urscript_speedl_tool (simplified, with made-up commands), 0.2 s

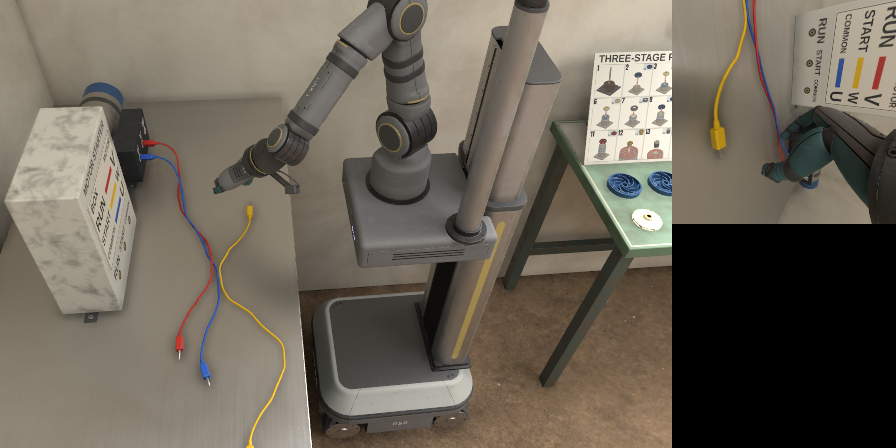R -190 866 922, -19 77 60, -90 10 -41, 27, tips 13 12 104, 13 67 105, 5 36 62. Base. Camera 943, 3 73 69, 100 -4 0

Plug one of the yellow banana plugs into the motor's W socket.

speedl(in_tool([0.087, -0.067, -0.017, 0.23, 0.15, 0.65]), a=5)
rq_move(172)
set_thumb([0.000, 0.000, 0.000])
set_index([0.000, 0.000, 0.000])
set_middle([0.000, 0.000, 0.000])
set_base([0.000, 0.000, 0.00])
